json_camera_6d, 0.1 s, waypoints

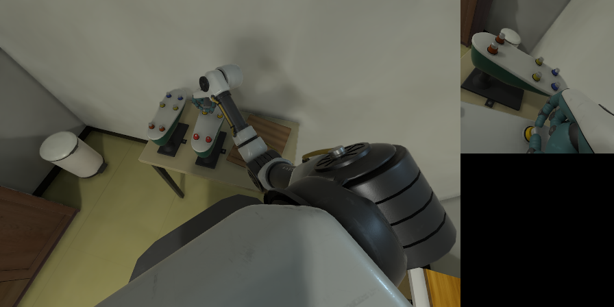R -105 -179 773, -1 48 88, -88 -42 22, 3, tips 18 34 106, 19 59 109, 7 45 62, -10 43 56, -22 41 51. Base. Head -33 61. Camera 785, 0 -48 -88
{"arm": {"position": [-0.105, -0.179, 0.773], "rotation": [-0.473, 0.773, -0.423, -0.881, -0.418, 0.221], "gripper": 0.003, "thumb": [0.018, 0.034, 0.106], "index": [0.019, 0.059, 0.109], "middle": [0.007, 0.045, 0.062], "ring": [-0.010, 0.043, 0.056], "little": [-0.022, 0.041, 0.051]}, "base": [0.000, 0.000, 0.000], "head": [-0.576, 1.067]}

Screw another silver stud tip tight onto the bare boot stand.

{"arm": {"position": [-0.105, -0.178, 0.775], "rotation": [-0.415, 0.800, -0.434, -0.910, -0.363, 0.200], "gripper": 0.003, "thumb": [0.018, 0.033, 0.106], "index": [0.019, 0.059, 0.109], "middle": [0.007, 0.044, 0.063], "ring": [-0.010, 0.044, 0.056], "little": [-0.021, 0.041, 0.052]}, "base": [0.000, 0.000, 0.000], "head": [-0.572, 1.066]}
